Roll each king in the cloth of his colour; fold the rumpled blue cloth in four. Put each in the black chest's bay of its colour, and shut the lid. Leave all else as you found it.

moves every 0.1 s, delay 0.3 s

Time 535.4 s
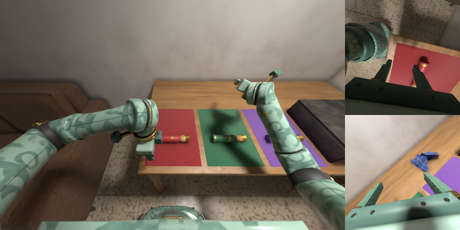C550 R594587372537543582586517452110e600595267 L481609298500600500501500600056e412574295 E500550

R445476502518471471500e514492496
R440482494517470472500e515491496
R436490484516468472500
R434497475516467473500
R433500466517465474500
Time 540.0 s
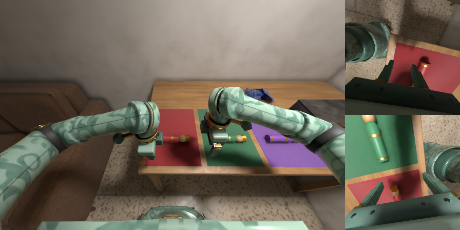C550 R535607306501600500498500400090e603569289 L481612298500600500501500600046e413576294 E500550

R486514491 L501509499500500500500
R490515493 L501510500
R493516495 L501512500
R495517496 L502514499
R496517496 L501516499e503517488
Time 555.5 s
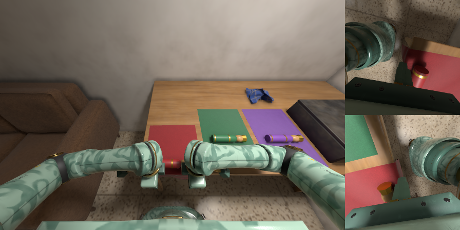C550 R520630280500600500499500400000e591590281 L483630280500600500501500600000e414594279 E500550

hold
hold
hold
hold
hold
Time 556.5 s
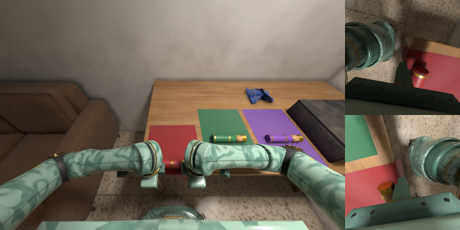C550 R520630280500600500499500400000e591590281 L483630280500600500501500600000e414594279 E500550

R499479500 L500479500
R500481507 L500481507500500500500
R500484515e501488509 L500484515
R500488524e502492505 L500487524
R500491531e502494503 L500491531
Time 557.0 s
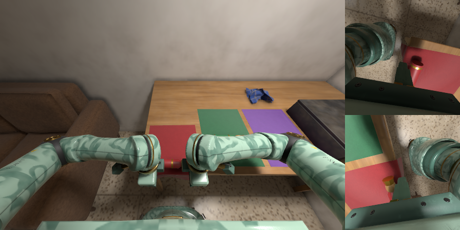C550 R520620280500600500499500400000e590582288 L483620281500600500501500600000e414585289 E500550

R501496537e501497502 L500495537
R501500541e499501500 L500500541
R501502548e495504500 L501502548
R500503553e491505501 L501503553
R500505554e487506502 L500504554
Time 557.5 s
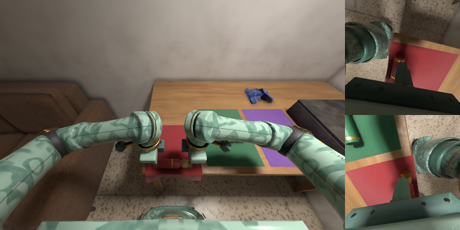C550 R520615296500600499499499400000e590578291 L483615296500600500501500600000e414579293 E500550

R500506552e484505503 L500505552
R501507545e483505503 L500506546501500501500
R501508538e483506502 L500508538
R500512530e483509499 L500512530501500500500
R500517523501500500500 L500516523
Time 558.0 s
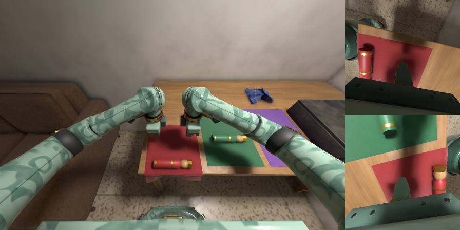C550 R521617323500600499499499400000e585580292 L483618323500600499501501600000e420581293 E500550

R500520517 L500520517
R500521512 L500521512
R500518506 L500518507
R500513502 L500513503e507508494
R499509501 L500509500e505507495
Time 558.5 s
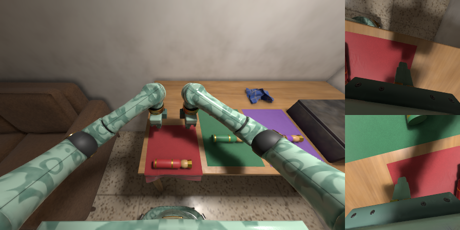C550 R521625337500600499499499400000e576584292 L483626337500600499501501600000e429585293 E500550

R499507501 L500507500
R500504500
R501502499
hold
hold
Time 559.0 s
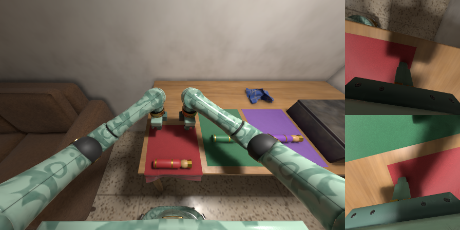C550 R521631339499600500499500400000e574587290 L483632339500600500501500600000e432589290 E500550

R501502501 L500501501
R501502502 L500502503
R501502505 L500502506
R500502508 L500502508
R500502511 L500502511
R501502513 L500502513
R501502516 L500502516
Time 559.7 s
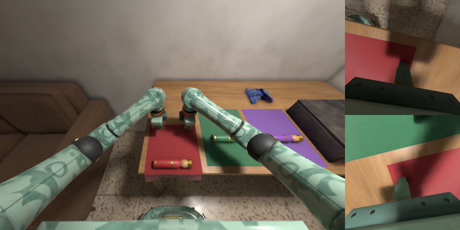C550 R521631340499600500499500400000e573587291 L484632340500600500501500600000e433589291 E500550

R501502518 L500502518
R500502518 L499502519
R500502519 L499502519
R500502519 L500502519
R501502519 L500501519500500501500
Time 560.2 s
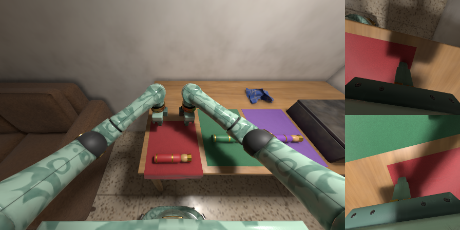C550 R521631347499600500499500400000e569584294 L484632347500600500501500600000e437586294 E500550

R501502519 L500501519
R501502519 L500502519
R500502518 L499501519
R501502517 L499501517
R501502515 L500501515
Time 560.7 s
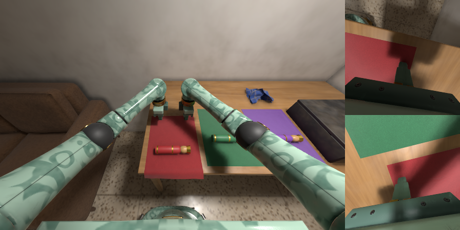C550 R521631357499600500499500400000e563579298 L484632357500600500501500600000e443579298 E500550

R500502512 L500501512500500500500
R501502509 L500501509
R500502506 L500501506
L500501503
hold
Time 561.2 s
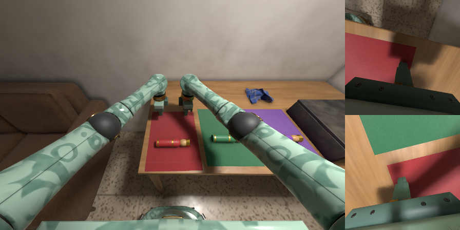C550 R521631365499600500499500400000e556572301 L484632365500600500501500600000e451571302 E500550

hold
R501496499499500500532 L499494499500500500532
R501489497 L499487497
R500485494500500500500 L500484494
R500485491 L501485491
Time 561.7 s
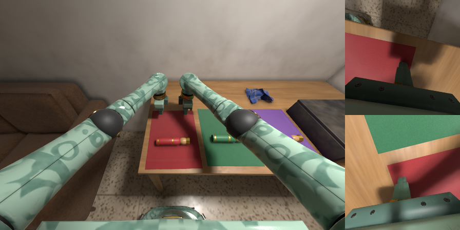C550 R521630366499600500499500400000e554570302 L484632367500600500501500600003e452570302 E500550

R500487486 L500487486
R500488481 L500488481500500500500
R500490472 L499489473
R500489465 L500489465500500500500
R500490458 L500490457
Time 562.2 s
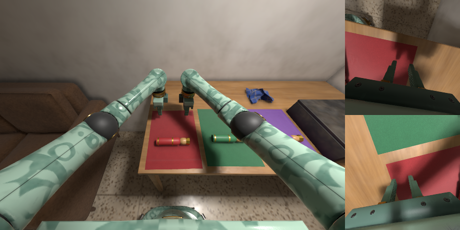C550 R521624362499600500499500400032e559573300 L484625363500600500502500600032e447573301 E500550

R499490454 L500491453
R499492451 L500493451e464501495
R499493450499500500500 L500494450499500500500e464494498
R500495451 L499496450e470495496
R500497453499500500500 L500498452e478498494
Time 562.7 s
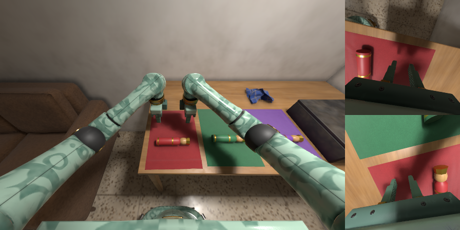C550 R521618341500600501499501400032e575582294 L484619341500600501502499600032e430583295 E500550

R500500453 L500501452e481501494
R499503453 L500504451e484503493
R499507452 L500507450e486505491
R499509453 L500509451e489507490
R499511461 L500511459499500500500
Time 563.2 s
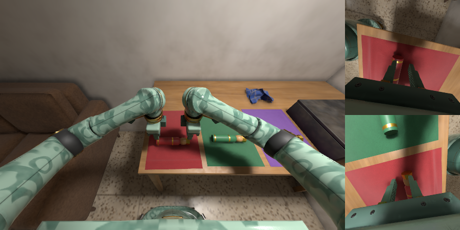C550 R521617319500600501499501400032e585582291 L483617319500600501502499600032e419582293 E500550

R499512470 L500513469
R500514481 L500515480
R500516489 L500516488
R500516494e499515486 L500515493
R500515496e498514487 L500514496
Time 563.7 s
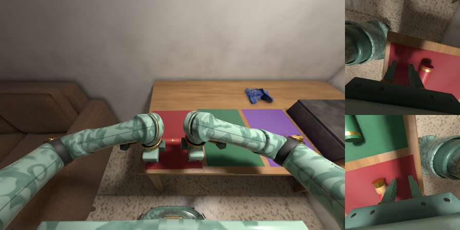C550 R520622297500600500499500400032e589585286 L483622296500600500502500600032e414586288 E500550

R500511497e499510490 L500511498
R500508499 L500508499
R500505500 L500505500
R500503499 L500504500
hold
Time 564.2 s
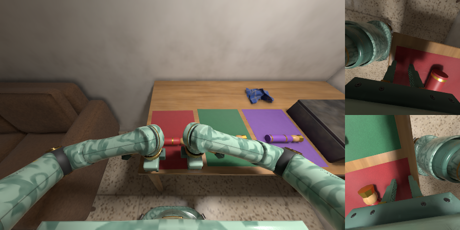C550 R520629294500600500499500400032e589592280 L483630293500600500502500600032e414591282 E500550

R500501500
hold
hold
R500501500500500500497 L500501500500500500497
R500501501 L500501501
R500501503500500500497 L500501502
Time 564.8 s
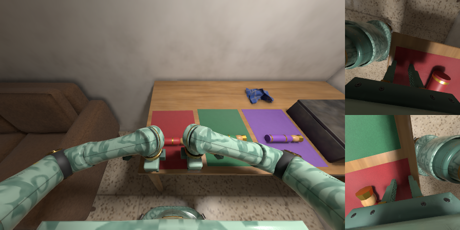C550 R520631294500600500499500400032e589593279 L483631293500600500502500600032e414593282 E500550

R500501504 L500501504
R500501505500500500497 L500501505501500500497
R500501505 L500501505501500500497
R500501505500500500497 L500501504500500500497
L500501504500500500497
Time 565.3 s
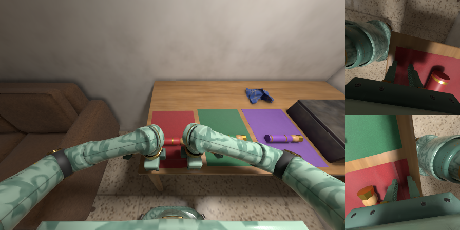C550 R520631295499600500499500400023e589593279 L483631294500600499502501600028e414592282 E500550

R500501502500500500497 L500501502501500500497e501504497
L499501501501499500497
R500501501500500500497 L499501500500499500497
L500501500500500500497
R500501500500500499497 L500501500500500500497
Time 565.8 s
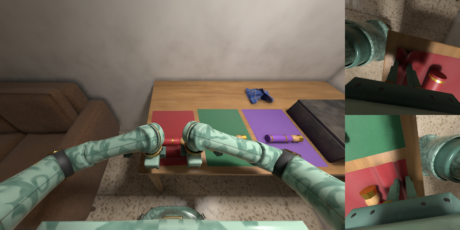C550 R520631296499600499499499400017e589593279 L483631295500600500502500600020e415593282 E500550

L500501500500500500497
R500501500500500500497 L500501501500500501497
L500501501501500501497
R501501500500500500497 L499501500501500500494
hold
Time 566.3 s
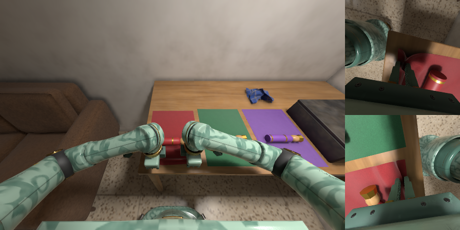C550 R520631297500600500499500400007e588592280 L483631295500600499501501600013e415593281 E500550

R500501499500500500497 L499501500500500500497
L500501500
hold
hold
R501495500 L500495501500500500497
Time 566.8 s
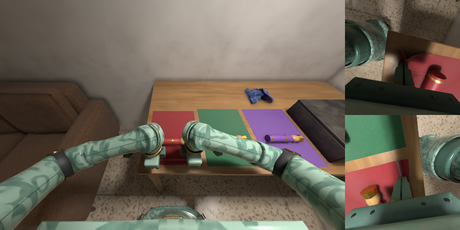C550 R520631297499600500499500400002e589592280 L483631295500600500501500600002e415593281 E500550

R500488501 L500488502
R500484502 L500484504
R500484503 L499484505
R500483506e500489510 L500483507
R500483509 L500483509
R500484512 L500485512
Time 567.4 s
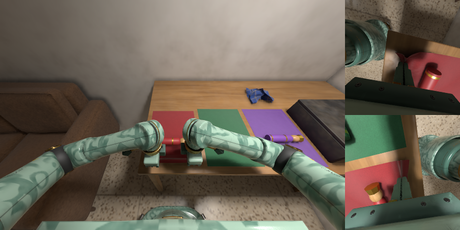C550 R520627297500600500499500400002e589589282 L483627296500600500501500600002e414590284 E500550

R500485515 L500486514e503490509
R500487516 L500487516e503492508
R500490516 L500489516e503492507
R500492517 L500491517e503493507
R500494518 L500494517e504495505
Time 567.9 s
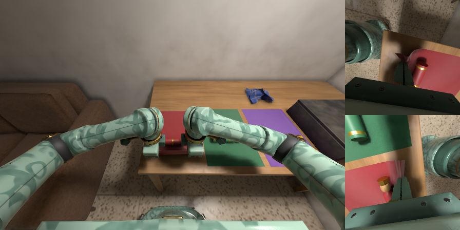C550 R520618302500600499499499400002e589583288 L483619302500600500501500600002e415583290 E500550

R501497517 L500497517e505498503
R501499516 L500499516e505500501
R500501514 L500501515e505501501
R500501514 L500501514e505502501
R500501514 L500501514e506502501
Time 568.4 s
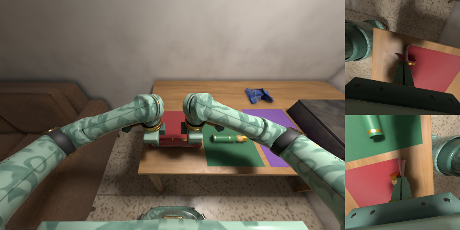C550 R520615311500600499499499400002e587580291 L483615311500600500501500600002e417580293 E500550

R501501515 L500501514e506502501
R501503515 L500502515e507502500
R500504515 L500503515500500501500e507503500
R500504515 L500504514
R500505515 L500505515
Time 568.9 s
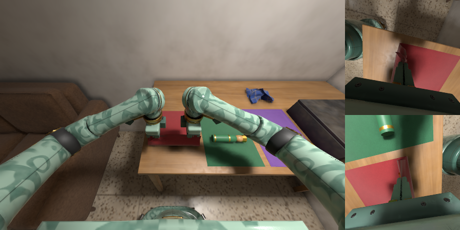C550 R521615319500600499499499400002e585580292 L483616319500600500501500600002e419581294 E500550

R500504515 L500505516
R500504514 L500504514
R501504514 L500503514
R500503515 L500503515
R500503515e489503500 L500503515
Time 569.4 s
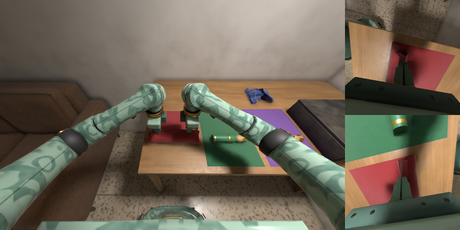C550 R521618329499600499499499400002e580582292 L483619328500600500501500600002e424582294 E500550

R500503514e489503500 L500502515
R500502514e490502501 L500502514
R500501514 L500501513
R500500509 L500501508
hold
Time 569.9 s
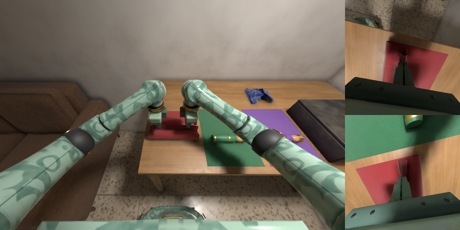C550 R521620337499600499499499400002e575583293 L484621337500600500501500600002e429583295 E500550

hold
hold
hold
hold
hold
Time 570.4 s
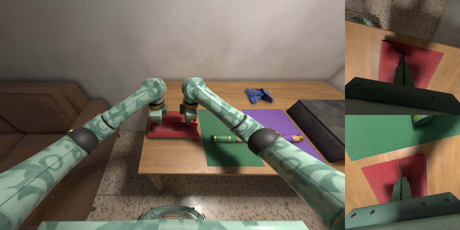C550 R521620340499600500499500400002e574583293 L484621340500600500501500600002e430583295 E500550

R500500505 L500500506
R500501510 L500501511
R500503510 L500502511
R500504506 L500503507
R500506502 L500505503
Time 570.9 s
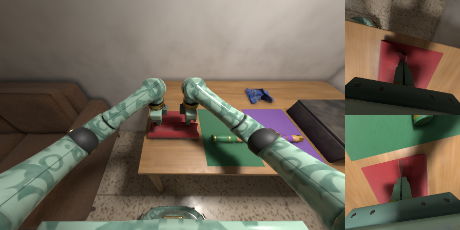C550 R521620341499600500499500400002e573583294 L484621341500600500501500600002e431582295 E500550

R500509499 L500509500
R500511497 L500511498
R500511496 L500511496e502509493
R500510496 L500510495
R500509495 L500509495
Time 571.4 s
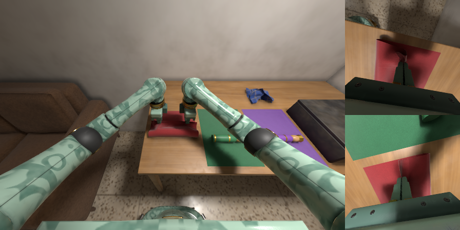C550 R521624344499600500499500400002e571584293 L484624344500600500501500600002e433583295 E500550

R500507494 L500507494
R500505493 L500505493
L500503495
R500500498
hold
